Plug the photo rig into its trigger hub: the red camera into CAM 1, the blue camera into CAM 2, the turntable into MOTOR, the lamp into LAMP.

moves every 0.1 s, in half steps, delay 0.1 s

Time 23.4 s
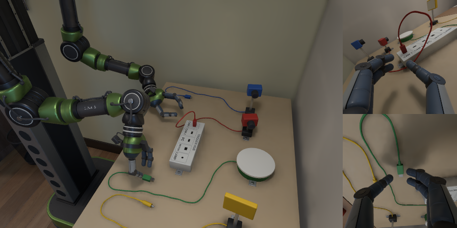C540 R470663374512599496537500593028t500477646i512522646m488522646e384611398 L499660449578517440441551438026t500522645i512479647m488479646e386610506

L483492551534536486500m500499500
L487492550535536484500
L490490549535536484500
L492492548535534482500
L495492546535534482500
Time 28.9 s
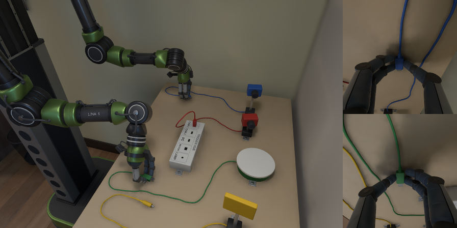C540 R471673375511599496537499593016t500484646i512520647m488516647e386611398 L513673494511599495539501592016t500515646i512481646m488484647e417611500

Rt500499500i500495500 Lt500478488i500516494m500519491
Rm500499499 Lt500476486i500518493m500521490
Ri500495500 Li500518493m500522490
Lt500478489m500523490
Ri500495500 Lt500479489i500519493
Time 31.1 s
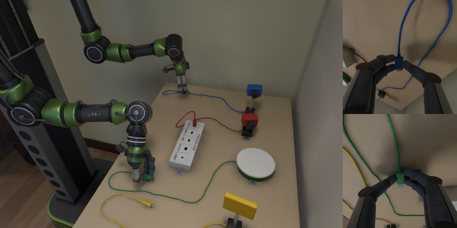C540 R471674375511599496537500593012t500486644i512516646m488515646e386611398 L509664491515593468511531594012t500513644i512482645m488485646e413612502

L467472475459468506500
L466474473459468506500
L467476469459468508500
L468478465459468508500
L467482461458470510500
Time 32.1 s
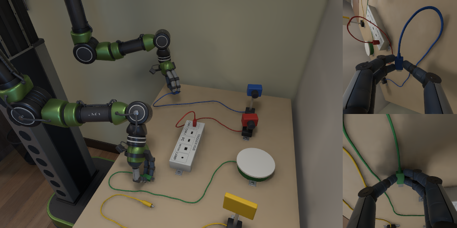C540 R471674375511599496537500593012t500486644i512516646m488515646e386611398 L498655477531566431469575558012t500513644i512482645m488485646e400612503

L476492449461468515500
L478492447461470515500t500483492i500514495m500520491
L481494446461470515500t500484494i500513496m500519492
L483496444461470515500t500486494i500512496m500518492
L486496443463468517500t500483492i500514495m500520491
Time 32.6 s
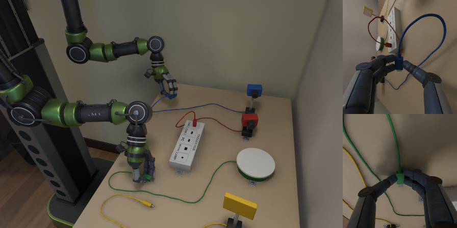C540 R471674375511599496537500593012t500486644i512516646m488515646e386611398 L494653466541549423452583527012t500513644i512483645m488485646e393611503

L490498442463468517500t500480490i500515494m500521490
L492498440463468517500t500478488i500517493m500523489
L496498441463468517500t500478489
L501500440463466517500
L503502441463466517500
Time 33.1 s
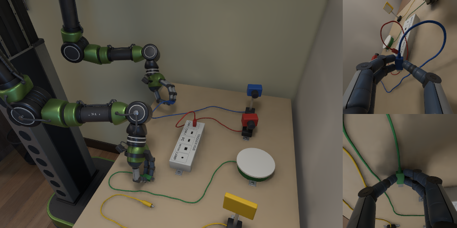C540 R471674375511599496537500593012t500486644i512516646m488515646e386611398 L493652454554534423440580493012t500513644i512483645m488485646e387611504

L506502442463466515500
L510504443465466516500
L513504441465466516500
L517506442465466516500
L519506443463466515500
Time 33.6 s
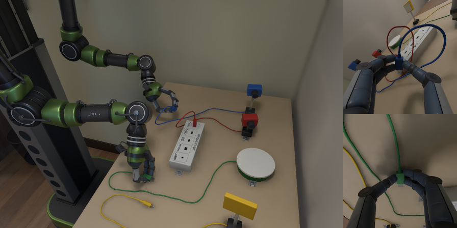C540 R471674375511599496537500593012t500486644i512516646m488515646e386611398 L495653442569523431437566459012t500513644i512483645m488485646e386610508

L522506446464464513500
L524506446466464514500
L527508449466464514500
L529510450466466514500
L531510452466464512500
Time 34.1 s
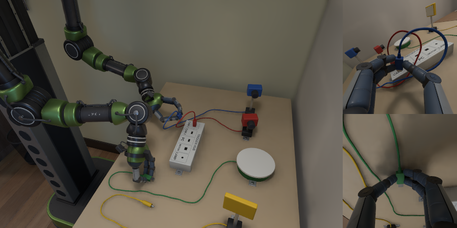C540 R471674375511599496537500593012t500486644i512516646m488515646e386611398 L501654431583515446446546430012t500513644i512483645m488485646e390611510

L532512456466464512500
L531514460464464512500
L532516465466464512500t500479489i500516494m500519492
L530516470468468511500t500484493i500512496m500515495
L524516477475472510500
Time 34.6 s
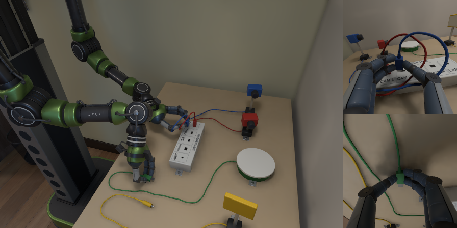C540 R471674375511599496537500593012t500486644i512516646m488515646e386611398 L508656423593510465463521409012t500513644i512483645m488485646e400612507

Rt500521490i500479491m500477488 L516514487483480508500m500515494
L508508494
L501502496495496503500
hold
L498500500
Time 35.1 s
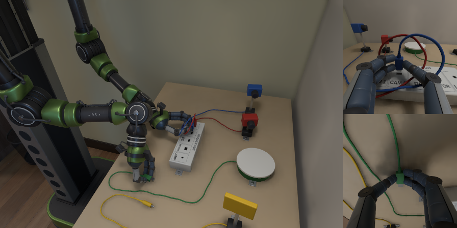C540 R471674375511599496537499593012t500486644i512515645m488514646e386611398 L512659420596511476475509404012t500513644i512483646m488484647e405612503

hold
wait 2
L498504500
L500510502
L500514502
L500514500
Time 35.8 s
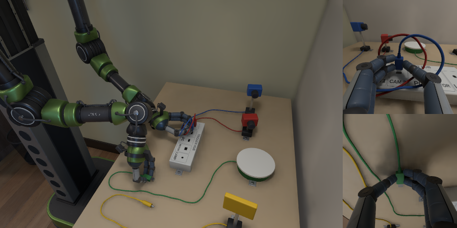C540 R471674375511599496537499593012t500486644i512515645m488514646e386611398 L511660420596512476475508404012t500513644i512483646m488485647e405612502

L498516500
L498516500
L498516500t500483492i500513495m500517493
L498516501t500480490i500515494m500519492
L498516501t500478488i500517493m500521491
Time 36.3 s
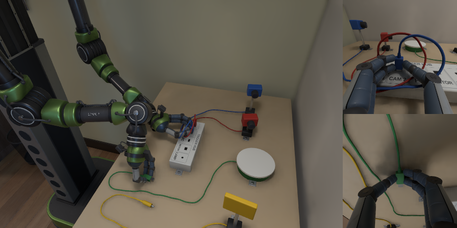C540 R471674375511599496537500593012t500486644i512515645m488514646e386611398 L512662420596511476475508404012t500513644i512483646m488484647e407612501

L498516501t500477488i500518493
L498516501m500522490
L498518501
hold
hold
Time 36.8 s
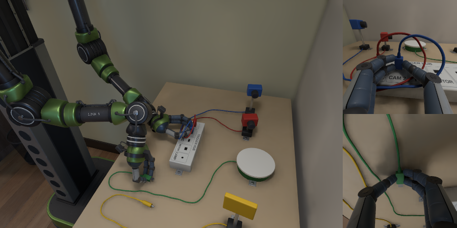C540 R471674375511599496537500593012t500486644i512515645m488514646e386611398 L512663420597510476475508404012t500512643i512482646m488484647e407612500

L498514501
L498516501
hold
L498518501
hold
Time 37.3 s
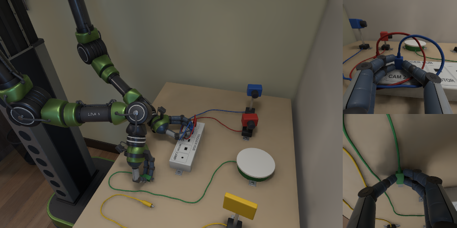C540 R471674375511599496537500593012t500486644i512515645m488514646e386611398 L512664420597510476475508404012t500512643i512482646m488484647e408612500

hold
hold
L500502500500500502500
L498502501501500504500
L498500501
L498498501
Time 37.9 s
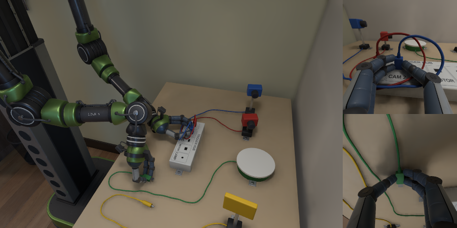C540 R471674375511599496537500593012t500486644i512515645m488514646e386611398 L512664420597511476475508404012t500512643i512482646m488484647e408612500

L498496501
hold
L498498501t500483492i500514495m500518493
Lt500485493i500512496m500516494
hold
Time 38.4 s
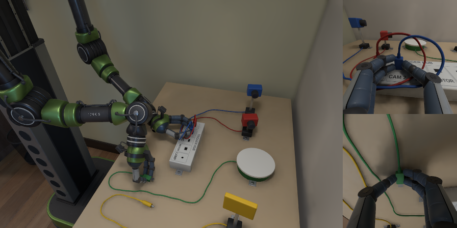C540 R471674374511599496537500593012t500486644i512515645m488514646e386611398 L512663420596512476475508404012t500512644i512482646m488484647e407612501

hold
hold
L498496501t500482491i500515494m500518492
Lt500479489i500517493m500520491
Lt500477488i500519492m500522490
hold
hold
L498498501
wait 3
R496488501508510494500 Lt500479489i500517493m500520491
R496474501516520487500 Lt500488494i500511496m500512495
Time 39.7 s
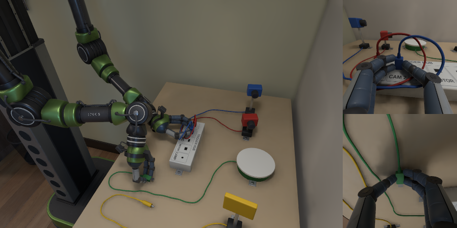C540 R471674374511599496537499593012t500486644i512515645m488514646e386611398 L512663420596512476475508404012t500512644i512482646m488484647e407612501

R493460504523528481500 Lt500502500i500502500m500501499
R490456506528532478500 Lt500509502i500497501m500495500
R487458509531532477500 Lt500509502m500495500
R485460511531532475500t500516494i500484494m500481491 L495498503t500508502i500497501m500495500
R484464513531532475500t500514495i500485494m500483492 L481496518t500506501m500497500
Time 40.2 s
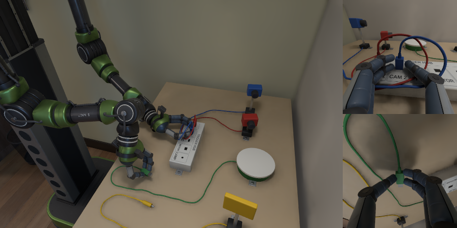C540 R470666376525596510553478582012t500486644i512515645m488514646e381611397 L511663420596512476475508404023t500520645i512480646m488480646e407612501

R486466515533532477500 L464492536m500499500
R485470517532530479500t500516494i500486495m500484493 L456488551502500509500t500501500
R485472519530528481500 L457488557504502516500t500498500m500501500
R487476519527526482500 L466486553507504522500
R490480516525524484500 L474486547508504525500
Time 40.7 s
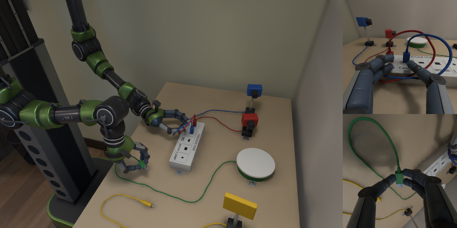C540 R468660379543588523563453562013t500484646i512514645m488513645e373612398 L505662428595517475473508404027t500523646i512479647m488479646e399612508

R492484515524522486500 L480488540510504527500
R492484516526522486500 L480488540511506532500
R491484520531524485500 L478488548513506536500
R490482522534526482500 L476484556514506541500
R492484525535528482500 L476482564517506546500
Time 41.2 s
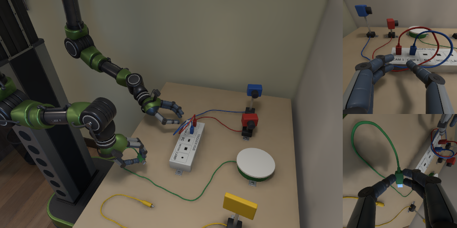C540 R467656383556577530566437540013t500484646i512514646m488513645e366612399 L500659436588538472467508406026t500522646i512479647m488480646e389610514

R494484525537530483500 L477480568517506548500
R498486526537530485500 L480476571517506548500
R500488525539530485500 L483472574517506546500t500507499i500492499m500492500
R502490525539532485500 L489464576517506546500t500512499i500488499m500487500
R506490526539532485500 L496458580515508545500t500511500i500489500
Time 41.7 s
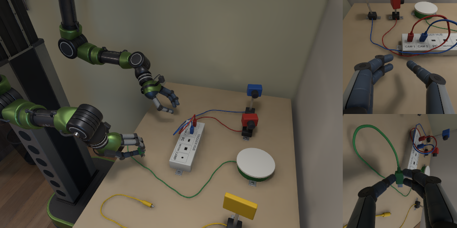C540 R466653388570562535563423508013t500484646i512514646m488513645e359612402 L495655450570567474460506409032t500525646i512476647m488476647e383609512

R508492527538532487500 L504452583515508547500m500493500
R513494524538530487500 L513448586515508545500
R515496522538530487500 L522446584514508543500i500499500
R519496523538532487500 L524454570512506534500
R521496522538532489500t500517493i500487495m500485494 L517468546
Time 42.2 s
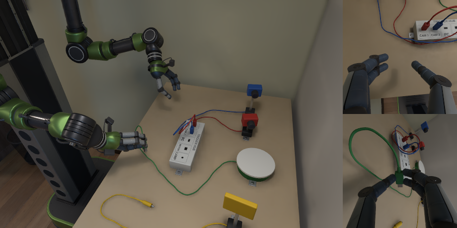C540 R469652393583546533554420473013t500484646i512514646m488513645e354611405 L496646466544587478454501411050t500534646i512467647m488467647e393612505

R523498522538532489500 L509482523503502511500
R526498519538532489500t500520491i500485494m500484493
R529500518538532489500t500518493i500487495m500485494
R533500517538532489500t500520491i500485494m500483493
R535502515538534489500t500517493i500487495m500485494
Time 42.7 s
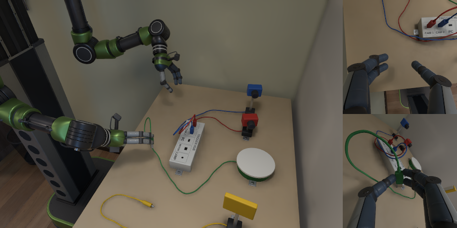C540 R475651397592532523539429442013t500484646i512514646m488513645e351610406 L498643471538590480453500412050t500534646i512467647m488467647e401612503

R540502514538534489500t500520491i500485494m500483493
R540504514536534488500t500523489i500483492m500482491
R542504513536534488500t500525487i500481491m500480490
R543506511536534488500
R545506509536534488500
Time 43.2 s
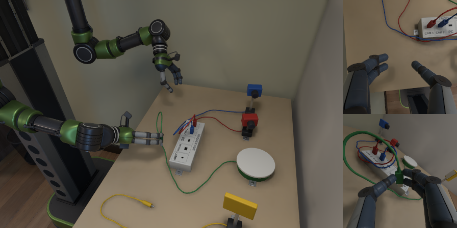C540 R484652400598521506517445418012t500485645i512514645m488513645e351610404 L498644471537590480453500412050t500534646i512467647m488467647e401612503

R546508507536534488500t500524488
R548510508534536488500
R548510506534536486500
R547512504534536486500
R545514501534536486500
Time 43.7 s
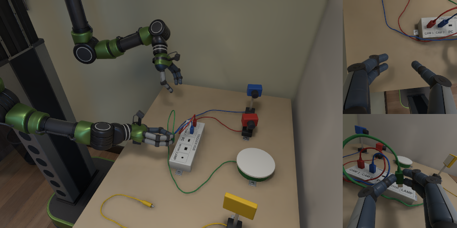C540 R494653401598514486491467406012t500485645i512514645m488513645e356611400 L498644471537590480453500412050t500534646i512467647m488467647e401612503

R545516501534536488500t500521490i500486495m500485495
R543516501532534487500t500519491i500488495m500487495
R535516499527530490500
R525514498522522493500
R515510500514514495500
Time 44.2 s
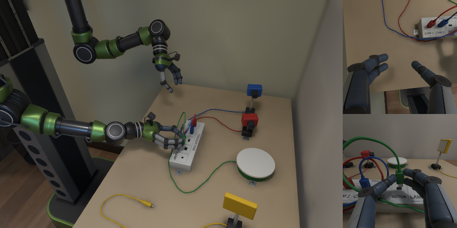C540 R503656400594510466467490406012t500486645i512515646m488514646e366612398 L498644471537590480453500412050t500534646i512467647m488467647e401612503

hold
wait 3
R498498500
hold
hold
hold
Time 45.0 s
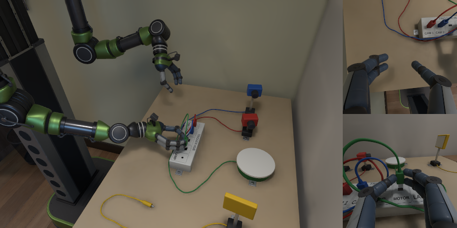C540 R505657400592511463463495407012t500486644i512515646m488515646e370612399 L498644471537590479453500412050t500534646i512467647m488467647e401612503

R498504500502500500500
R498510500502502499500
R498514500
R498514500
R500510500
R500510500502500500500
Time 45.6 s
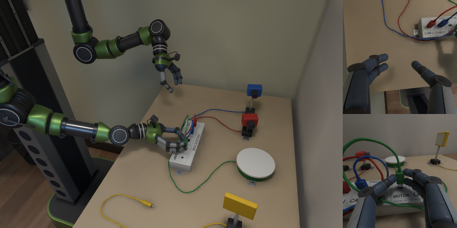C540 R505660400592511462462496407012t500486644i512515646m488515646e371612399 L498644471537590479453500412050t500534646i512467647m488467647e401612503

R498510500
R498512500
R498512500
R498514500t500520490i500484494m500483493
R498516500t500522489i500482493m500481492
